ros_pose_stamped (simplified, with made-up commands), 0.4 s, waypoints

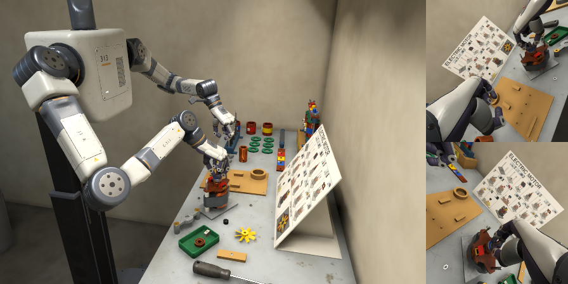R 462 22 142, 0 -1 -100, 97 26 0, 3, tips 16 39 122, 23 59 124, 5 56 123, -10 43 56, -22 42 51. L 438 250 178, 0 0 -100, -87 50 0, 10, tips 17 -29 106, 17 -65 108, 6 -44 74, -10 -40 66, -22 -39 60. Base. Camera 668 -846 644, -22 89 -39, 97 24 -1
right_pose: {position: {x: 0.4623, y: 0.0218, z: 0.1417}, orientation: {x: 0.609, y: 0.793, z: -0.002, w: 0.004}}
right_gripper: {position: 0.0034}
right_thumb: {thumb_x: 0.0159, thumb_y: 0.0395, thumb_z: 0.1216}
right_index: {index_x: 0.0235, index_y: 0.0595, index_z: 0.1237}
right_middle: {middle_x: 0.0054, middle_y: 0.0564, middle_z: 0.1229}
right_ring: {ring_x: -0.0102, ring_y: 0.0429, ring_z: 0.0561}
right_little: {little_x: -0.0221, little_y: 0.0421, little_z: 0.0509}
left_pose: {position: {x: 0.4382, y: 0.2501, z: 0.1779}, orientation: {x: -0.502, y: 0.865, z: 0.000, w: 0.000}}
left_gripper: {position: 0.0100}
left_thumb: {thumb_x: 0.0174, thumb_y: -0.0293, thumb_z: 0.1063}
left_index: {index_x: 0.0175, index_y: -0.0648, index_z: 0.1077}
left_middle: {middle_x: 0.0062, middle_y: -0.0436, middle_z: 0.0739}
left_ring: {ring_x: -0.0102, ring_y: -0.0401, ring_z: 0.0659}
left_little: {little_x: -0.0217, little_y: -0.0391, little_z: 0.0595}
base: {forward: 0.0000, left: 0.0000, turn_left: 0.000}

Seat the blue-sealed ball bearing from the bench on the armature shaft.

right_pose: {position: {x: 0.4560, y: 0.0097, z: 0.1851}, orientation: {x: 0.631, y: 0.776, z: -0.004, w: 0.007}}
right_gripper: {position: 0.0173}
right_thumb: {thumb_x: 0.0153, thumb_y: 0.0270, thumb_z: 0.1227}
right_index: {index_x: 0.0233, index_y: 0.0712, index_z: 0.1244}
right_middle: {middle_x: 0.0054, middle_y: 0.0690, middle_z: 0.1237}
right_ring: {ring_x: -0.0102, ring_y: 0.0420, ring_z: 0.0576}
right_little: {little_x: -0.0214, little_y: 0.0413, little_z: 0.0514}
left_pose: {position: {x: 0.4379, y: 0.2497, z: 0.1784}, orientation: {x: -0.502, y: 0.865, z: 0.000, w: 0.001}}
left_gripper: {position: 0.0106}
left_thumb: {thumb_x: 0.0172, thumb_y: -0.0298, thumb_z: 0.1064}
left_index: {index_x: 0.0171, index_y: -0.0648, index_z: 0.1077}
left_middle: {middle_x: 0.0061, middle_y: -0.0439, middle_z: 0.0739}
left_little: {little_x: -0.0217, little_y: -0.0396, little_z: 0.0593}
base: {forward: 0.0000, left: -0.0001, turn_left: 0.000}
